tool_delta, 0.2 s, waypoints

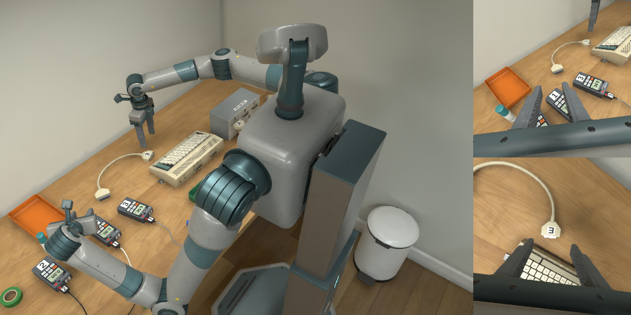R -369 1071 1202, 0 100 0, 24 0 97, 76. L -489 991 749, -20 58 79, 97 0 25, 41. Base. Camera 1181, 0 70 71, 100 0 0

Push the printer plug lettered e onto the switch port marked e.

R499501500500500500500 L501501500500500500500 B513504506
